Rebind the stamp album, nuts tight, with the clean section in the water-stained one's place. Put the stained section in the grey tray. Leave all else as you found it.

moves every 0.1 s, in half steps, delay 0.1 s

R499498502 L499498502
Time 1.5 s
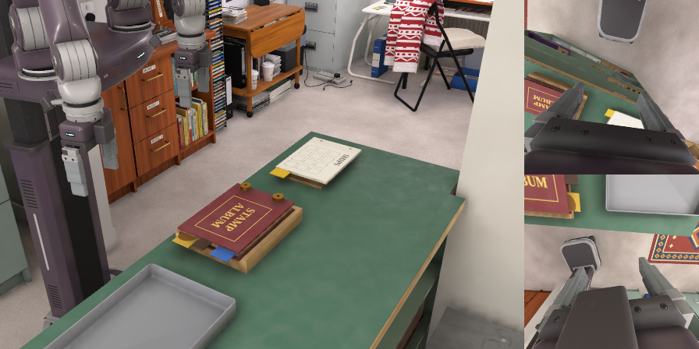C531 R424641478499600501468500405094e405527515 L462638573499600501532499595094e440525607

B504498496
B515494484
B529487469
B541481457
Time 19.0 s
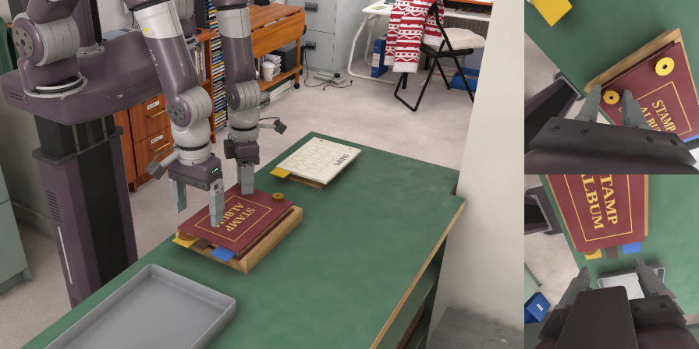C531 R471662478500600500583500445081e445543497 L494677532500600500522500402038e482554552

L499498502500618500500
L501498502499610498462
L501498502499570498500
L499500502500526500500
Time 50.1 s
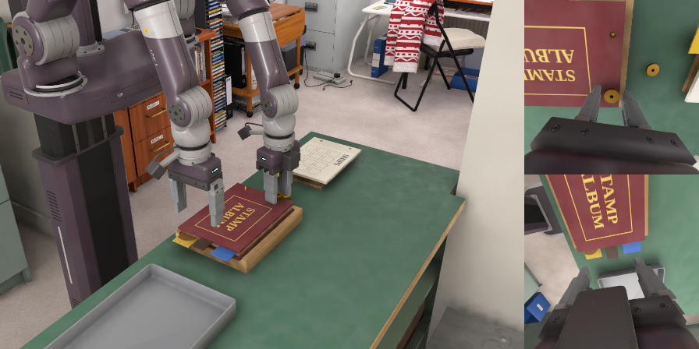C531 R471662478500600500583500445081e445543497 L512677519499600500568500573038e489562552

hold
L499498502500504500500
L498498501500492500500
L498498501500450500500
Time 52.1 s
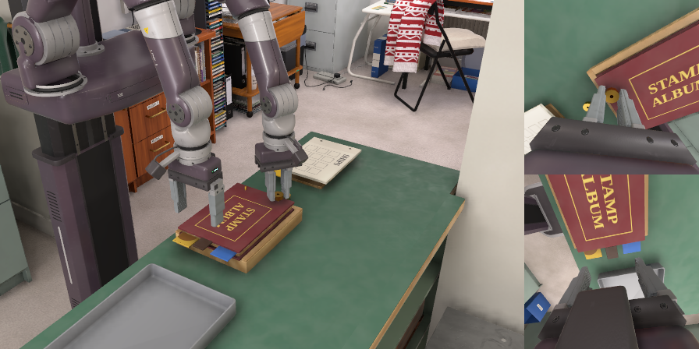C531 R471662478500600500583500445081e445543497 L512676519500600500406500467024e489562552

L499492502
hold
hold
hold
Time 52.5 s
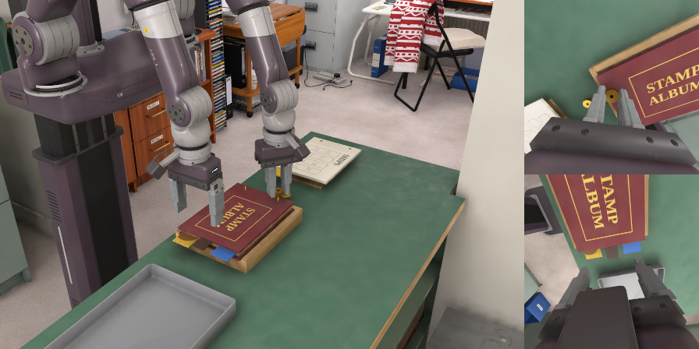C531 R471662478500600500583500445081e445543497 L512674519500600500406500465024e489560553

hold
L498500501
hold
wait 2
L499490502499508498500
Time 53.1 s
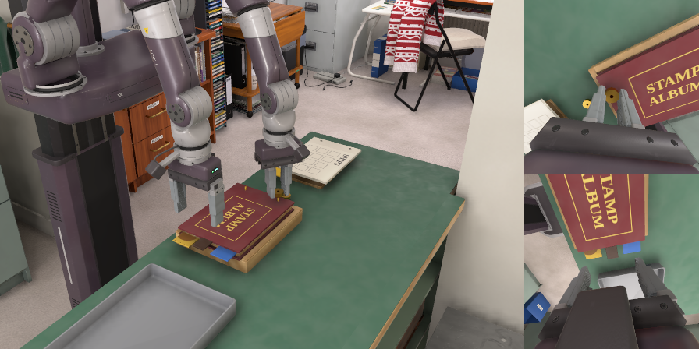C531 R471662478500600500583500445081e445543497 L512674519500600500406500465024e489561552

L499482504499518498500
L497474509500526500500
L496470516500532500500
L494476521500534500500
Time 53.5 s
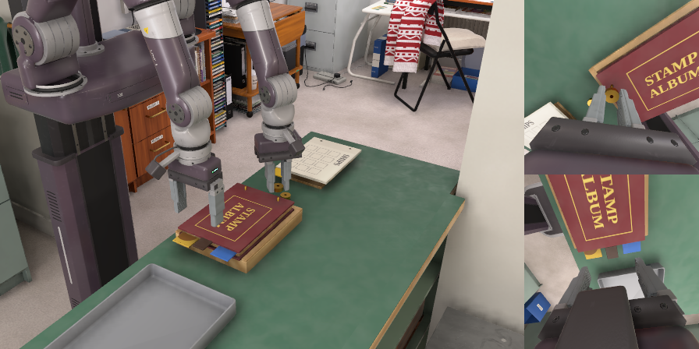C531 R471662478500600500583500445081e445543497 L512670520500600500402500479024e488558553

L494486521501534502500
L493492525500536500500
L491492532500536500500
L490490535502534499500
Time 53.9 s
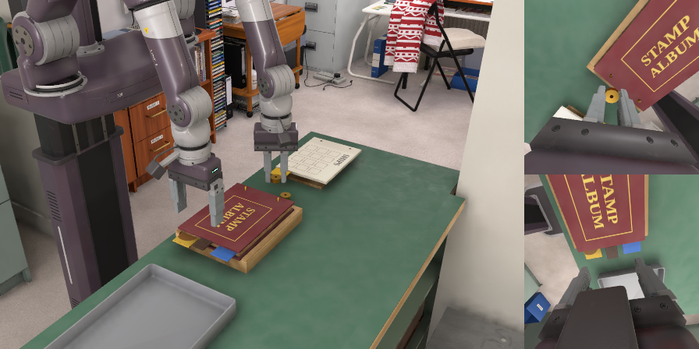C531 R471662478500600500583500445081e445543497 L511668525500600499400500506024e487553556

R499502502500500500474 L490490535502534499500
R499526502 L490492535500534500500
R501550502498500501469 L490492535500534500500
R501560502 L490492535500536500500
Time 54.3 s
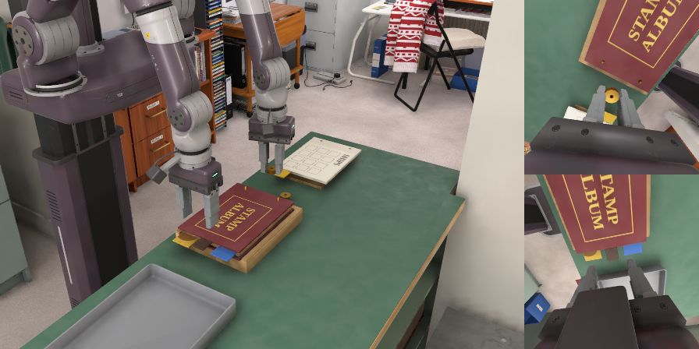C531 R471666478500600500583500445042e446544496 L509666532500600500405500531024e487549560

R502556501 L491492534500534500500
R501548502 L492494528502526501500
R499538502 L494496521502520499500
R499522502 L495496512500512500500
